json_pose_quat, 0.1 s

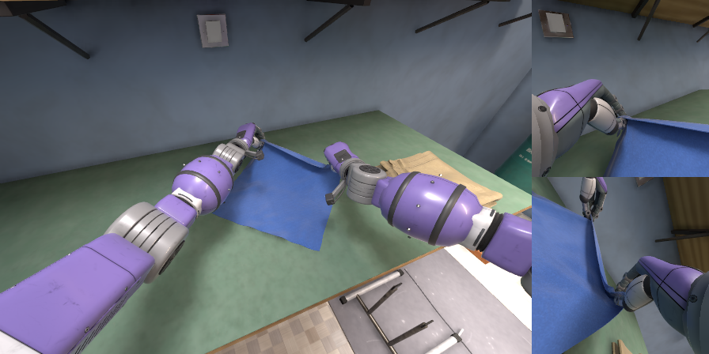R 719 -163 80, 63 -22 -75, 75 45 49, 0, tips 15 42 123, 21 55 125, 4 52 124, -12 49 122. L 815 79 90, 62 -39 -68, -78 -17 -61, 0, tips 15 -43 122, 21 -55 125, 4 -55 124, -12 -52 122. Base. Head 5 42. Camera 177 7 497, 74 7 -67, 9 -100 0
{"right": {"position": [0.719, -0.163, 0.080], "rotation": [0.346, 0.519, 0.777, 0.087], "gripper": 0.000, "thumb": [0.015, 0.042, 0.123], "index": [0.021, 0.055, 0.125], "middle": [0.004, 0.052, 0.124], "ring": [-0.012, 0.049, 0.122]}, "left": {"position": [0.815, 0.079, 0.090], "rotation": [0.084, -0.659, 0.638, -0.389], "gripper": 0.000, "thumb": [0.015, -0.043, 0.122], "index": [0.021, -0.055, 0.125], "middle": [0.004, -0.055, 0.124], "ring": [-0.012, -0.052, 0.122]}, "base": [0.000, 0.000, 0.000], "head": [0.088, 0.734]}

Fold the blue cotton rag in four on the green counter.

{"right": {"position": [0.718, -0.162, 0.082], "rotation": [0.343, 0.520, 0.778, 0.087], "thumb": [0.016, 0.055, 0.118], "index": [0.020, 0.046, 0.122], "middle": [0.004, 0.051, 0.123]}, "left": {"position": [0.812, 0.079, 0.092], "rotation": [0.081, -0.661, 0.638, -0.387], "thumb": [0.017, -0.055, 0.117], "index": [0.020, -0.047, 0.121], "middle": [0.004, -0.053, 0.123]}}
